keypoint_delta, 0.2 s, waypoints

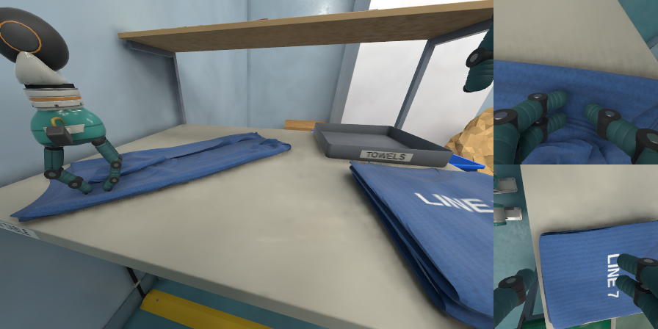R 219 -2 125, 4 99 17, 25 -17 95, 80, tips 0 -49 146, 12 48 147, -12 48 147. L -305 180 284, -1 100 0, -85 0 -53, 16, tips 0 17 145, 12 -16 147, -12 -16 146. Base. Head 14 26. Camera 212, 0 43 90, 100 0 0

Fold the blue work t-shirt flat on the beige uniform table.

R500500500499501496501499504t500499500i500500500m500501500 L500501500504499502496499497t500500500i500500500m500500500 E499500
